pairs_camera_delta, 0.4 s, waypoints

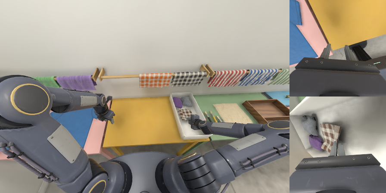R 390 199 852, -4 -1 100, 4 100 2, 3. L -244 166 661, 0 66 75, 93 27 -25, 45. Base. Head -3 49. Camera 803, 0 -66 -75

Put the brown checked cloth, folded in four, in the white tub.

R: position x=+0 y=+0 z=+0 grip=+17 | L: position x=+0 y=+0 z=+0 rotation rx=+0.0 ry=+0.1 rz=+0.0 | base forward=+0 left=+0 turn_left=+0.0 | head pan=-0.1 tilt=+0.0
